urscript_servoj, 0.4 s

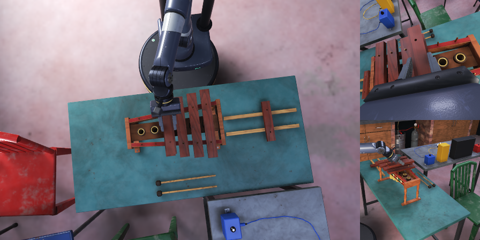R joints 19 2 86 20 48 -27, 525 -105 274, 74 0 -68, 0 -100 -1, 40. Torso joints 286. Base. Camera 614 -73 1306, -11 2 -99, 12 99 0
servoj([0.3395, 0.0332, 1.5087, 0.3438, 0.8340, -0.4636])
rq_move(163)
set_torso([0.286])
set_base([0.000, 0.000, 0.0000])

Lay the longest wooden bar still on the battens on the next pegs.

servoj([0.5073, 0.0992, 1.4748, 0.4856, 0.8694, -0.6816])
rq_move(255)
